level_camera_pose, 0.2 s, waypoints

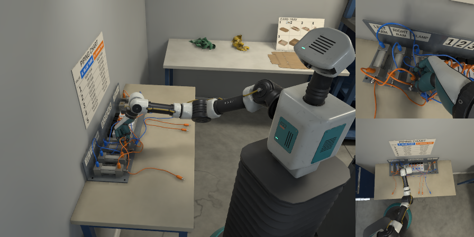R -247 933 994, 20 85 -49, -92 34 21, 0, tips 5 40 122, 23 54 124, 7 45 62, -10 43 56, -22 42 51. Base. Camera 1864, 1 61 79, 100 -2 0
R438733499520585451408534521000t500500500i500500500m500500500r500500500l500500500 B500500500

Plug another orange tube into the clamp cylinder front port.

R439735498521585451409535521000t512518493i496482491
